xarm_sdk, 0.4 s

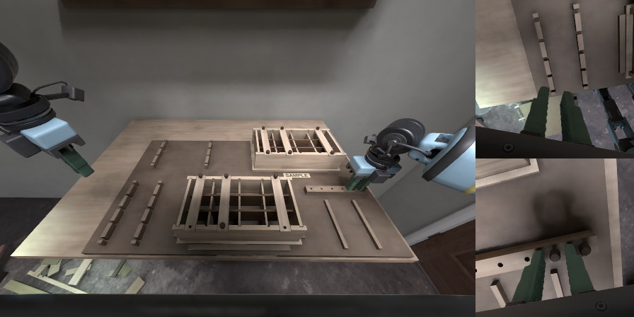R 476 -389 932, 1 -1 -100, -1 -100 1, 25. L 399 344 1108, 0 0 -100, -42 -91 0, 16. Base. Head 0 45. Camera 167 0 1370, 71 0 -71, 0 -100 0
right.set_servo_cartesian([475.9, -389.2, 931.7, 179.6, -0.3, -0.5])
right.set_gripper_position(195)
left.set_servo_cartesian([398.6, 343.5, 1107.6, -179.8, 0.2, -24.8])
left.set_gripper_position(123)
base.move(0.0, 0.0, 0.0)
head.move(0.1, 44.9)

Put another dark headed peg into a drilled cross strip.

right.set_servo_cartesian([475.9, -389.2, 931.7, 179.5, -0.2, -0.5])
right.set_gripper_position(2)
left.set_servo_cartesian([398.6, 343.6, 1107.5, -179.8, 0.2, -24.8])
base.move(0.2, 0.0, 0.0)
head.move(0.2, 44.8)
